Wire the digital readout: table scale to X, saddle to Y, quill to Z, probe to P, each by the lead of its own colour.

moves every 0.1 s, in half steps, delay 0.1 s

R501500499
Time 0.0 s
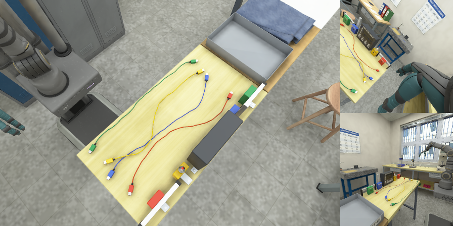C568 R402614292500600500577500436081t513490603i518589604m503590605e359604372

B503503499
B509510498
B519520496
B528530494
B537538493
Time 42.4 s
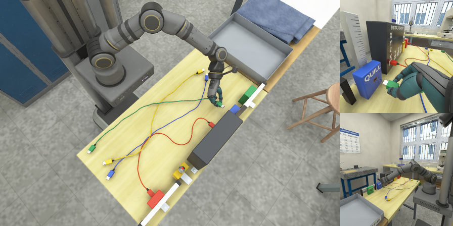C568 R562705347547576456432500427006t513526604i513552605m505538553e486635398

B501562500
B501556500
B500546500
B500532500
B500516500
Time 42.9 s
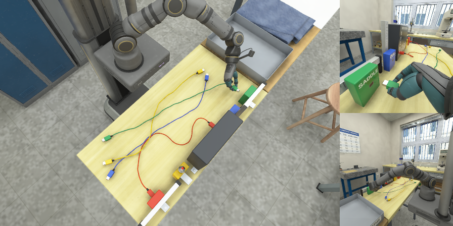C568 R582705369547576456432500427006t513526604i513552605m505538553e508635421

hold
hold
hold
hold
hold
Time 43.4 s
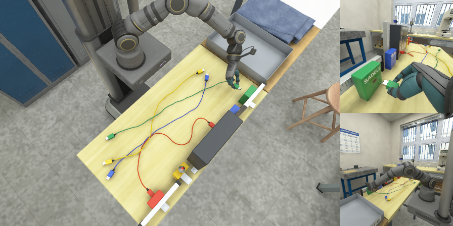C568 R583705369547576456432500427006t513526604i513552605m505538553e508635422

Rt502514496
hold
hold
hold
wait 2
R506502492502502501500
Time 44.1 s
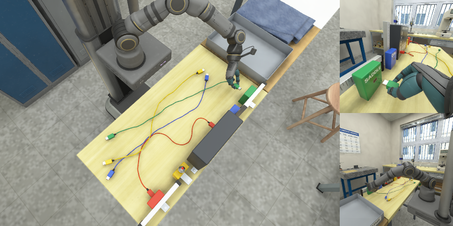C568 R583705369547576456432500427006t513526604i513552605m505538553e508635422

R513504488505504504500
R517506483505504507500
R518506481505504507500
R517502483e515520473
R514500483e512514473
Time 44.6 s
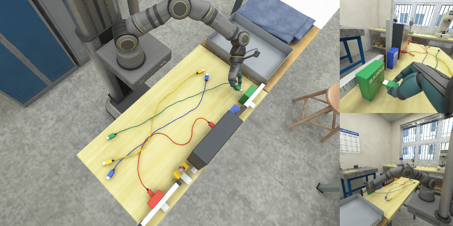C568 R586706367543579457430499428006t513526604i513552605m505538553e511639419

R513498485
R512498486
R513500488
R512500486
hold
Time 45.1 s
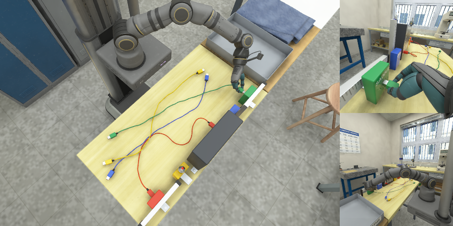C568 R588706364543579457430499428006t513526604i513552605m505538553e513641415

hold
hold
hold
R507500495501502498500t505523491i504478491
R511500493t507533483i507468482
R514500493500504500500t507535481i507467480
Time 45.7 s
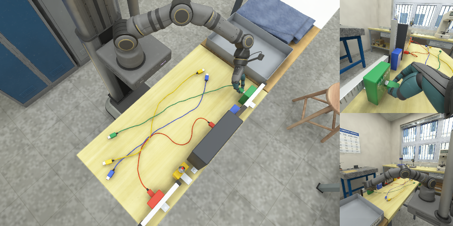C568 R589706364543579457430499429005t512527604i513552605m505538553e513643415

R515500492500504500500i507466480
R518498491
R519500490t507533482e513524482
R521500491500502497500i508465480
R520500488
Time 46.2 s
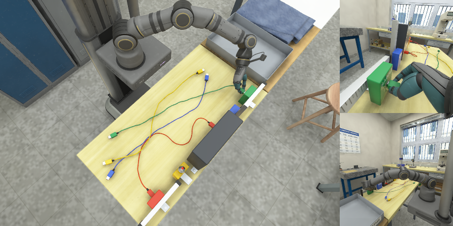C568 R590706363542579456428499431003t511530603i513553606m505538553e515646413

R519502490t506532483i508464479
R516500490
hold
R514502493500498500500
R508502494
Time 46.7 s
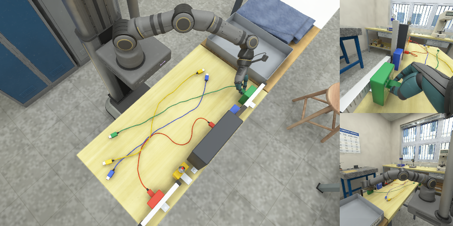C568 R591706363541579455427499432002t509531603i512555606m505538553e516648411

R503502497500496500500
R494500498500492497500
R487500497500490497500
R487500497
hold
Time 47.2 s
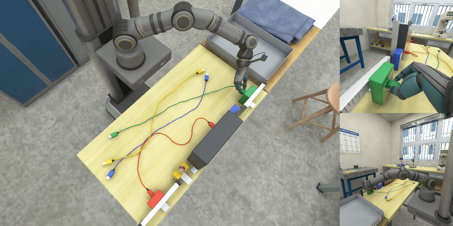C568 R591706363542579456428499430003t511530603i513554606m505538553e515645412

hold
Rt504533481i507466480
hold
hold
hold
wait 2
